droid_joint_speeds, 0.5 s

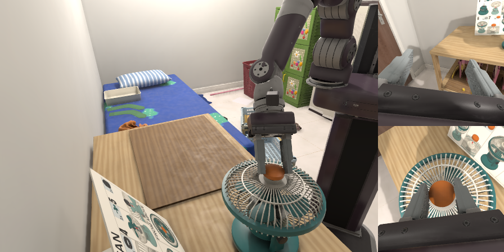R joints 21 18 39 88 84 30 57, 555 -256 233, 60 31 -74, 46 -89 0, 45. L joints 64 46 63 115 -77 -97 119, 318 222 181, 97 -21 -7, -22 -93 -30, 94. Torso joints 768. Base. Camera 983 -205 564, -75 -46 -48, -50 87 -5

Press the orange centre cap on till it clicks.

[0.00, 0.03, 0.04, -0.03, 0.05, 0.00, -0.05, 0.63, -0.01, 0.00, 0.00, 0.00, 0.01, -0.01, 0.00, 0.00, -0.001, 0.000, 0.000, 0.000]
